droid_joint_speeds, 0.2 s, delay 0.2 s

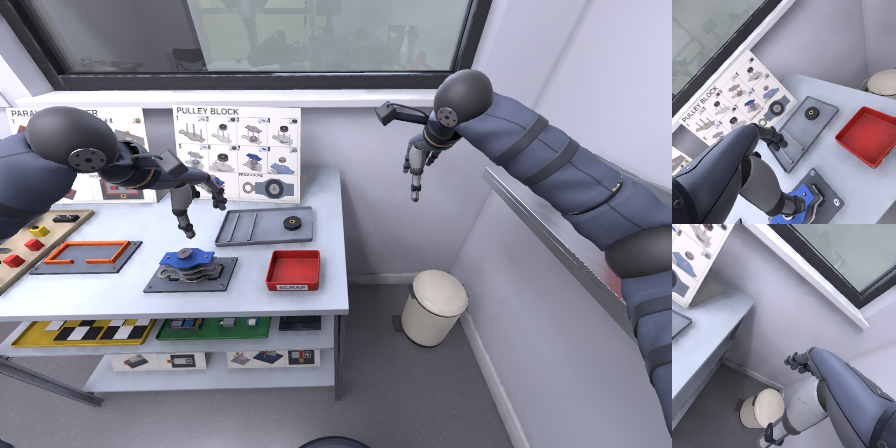R joints 88 29 -64 92 -124 95 -126, 619 -112 203, 0 0 -100, 100 0 0, 96, tips 15 -12 123, 21 106 124, 4 106 125, -13 107 122, -28 104 102. L joints 69 74 -45 123 76 -86 37, 473 309 182, 0 0 -100, -99 14 0, 75, tips 15 -1 124, 24 -89 125, 6 -93 125, -10 -40 66, -22 -39 59. Torso joints 631. Base. Camera 134 9 490, 74 8 -66, 11 -99 0

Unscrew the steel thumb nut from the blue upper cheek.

[0.00, 0.00, 0.00, 0.00, 0.00, 0.00, 0.00, 0.00, 0.000, 0.000, 0.000, 0.000, 0.000, 0.000, 0.000, 0.000, 0.000, 0.000, 0.000, 0.000, 0.000, 0.000, 0.000, -0.27, 0.48, -0.08, -0.25, 0.55, 0.56, -1.02, 0.55, 0.001, -0.022, 0.000, 0.000, 0.002, 0.001, 0.000, 0.010, 0.000, 0.000, 0.000, 0.000, 0.000, 0.000, 0.000, 0.000, 0.000, 0.000, 0.00]
